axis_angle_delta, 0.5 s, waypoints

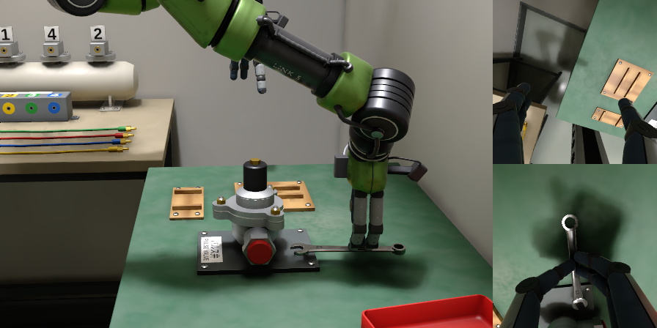R 592 -139 37, -2 0 -100, -4 -100 0, 0, tips 0 -8 143, 12 8 145, -12 7 145. L 458 324 192, 0 0 -100, 26 -97 0, 126, tips 0 75 145, 12 -73 147, -12 -74 147. Base. Camera 366 -1021 457, 6 95 -32, 100 -6 0

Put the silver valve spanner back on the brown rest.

right position: -0.5 -0.1 -0.2; rotation: -0.02 0.01 -1.00 1.0; thumb: 0.0 0.7 -0.3; index: 0.0 -0.5 -0.2; middle: 0.0 -0.6 -0.3
left position: 0.0 0.0 0.0; thumb: 0.0 0.0 0.0; index: 0.0 0.0 0.0; middle: 0.0 0.0 0.0
